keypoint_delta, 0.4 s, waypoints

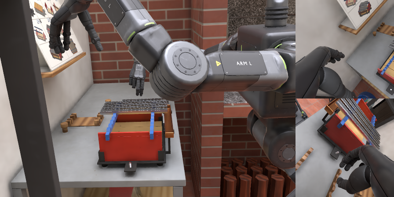R -59 407 1346, -14 99 6, -4 5 -100, 24, tips 15 28 124, 24 66 126, 6 66 126, -10 41 66, -21 40 59. L -181 96 751, 12 98 16, 89 -3 -46, 96, tips 15 12 123, 21 -106 124, 4 -106 125, -13 -107 122, -28 -104 102. Base. Camera 1364, -1 31 95, 100 5 0

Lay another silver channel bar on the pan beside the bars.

R517566586489498501489498501t500499500i500500500m500500500r500500500l500500500 L500500500500500500500500500 B500500500
